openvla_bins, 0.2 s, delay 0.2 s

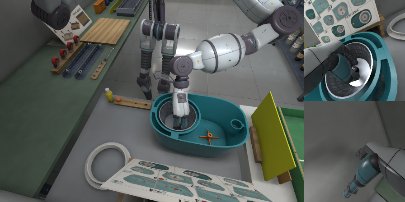R -293 -315 224, 31 93 -20, -92 24 -30, 119, tips 21 -14 152, 30 130 154, 6 130 155. L 114 90 740, 3 63 78, -13 -77 62, 28, tips 21 -34 153, 34 -82 155, 8 -82 154. Camera 749, -2 -63 -78

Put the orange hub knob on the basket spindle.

128 128 128 128 128 128 255 128 128 128 128 128 128 128 128 128 124 109 107 128 135 138 80 128 128 128 128 128 128 128 127 128
